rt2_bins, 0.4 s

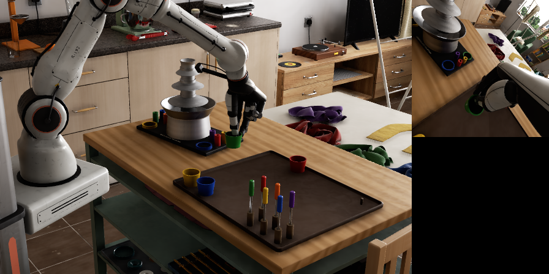R 608 -272 1009, -15 -1 -99, 98 11 -15, 0, tips 21 59 176, 33 75 178, 9 76 177, -15 61 79, -31 59 72. Base. Camera -938 -1165 1703, 78 51 -37, 55 -84 0

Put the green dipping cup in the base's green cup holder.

0 187 168 142 127 129 130 255 128 128 128 128 128 128 128 128 128 128 128 128 128 128 128 128 128 128
